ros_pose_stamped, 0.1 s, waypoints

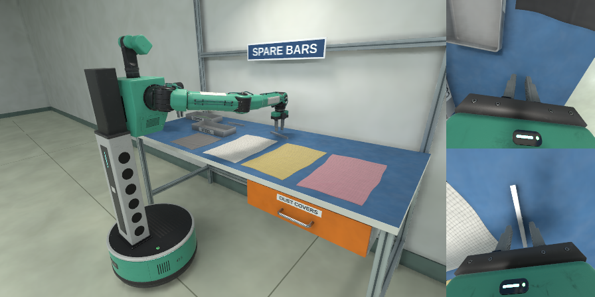R 768 -498 851, 1 1 -100, 95 -31 0, 38. L 461 169 921, -2 0 -100, -100 0 2, 20. Base. Camera -617 -1319 1332, 67 65 -36, 68 -73 -5
right_pose: {position: {x: 0.7681, y: -0.4984, z: 0.8510}, orientation: {x: -0.809, y: -0.588, z: -0.004, w: 0.001}}
right_gripper: {position: 0.0376}
left_pose: {position: {x: 0.4613, y: 0.1689, z: 0.9211}, orientation: {x: 0.706, y: -0.708, z: -0.007, w: 0.004}}
left_gripper: {position: 0.0200}
base: {forward: 0.0000, left: 0.0000, turn_left: 0.000}

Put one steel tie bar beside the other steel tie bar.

right_pose: {position: {x: 0.7694, y: -0.4972, z: 0.8313}, orientation: {x: -0.806, y: -0.592, z: -0.002, w: 0.000}}
left_pose: {position: {x: 0.4620, y: 0.1693, z: 0.9207}, orientation: {x: 0.703, y: -0.712, z: -0.004, w: 0.001}}
base: {forward: -0.0002, left: 0.0002, turn_left: 0.000}
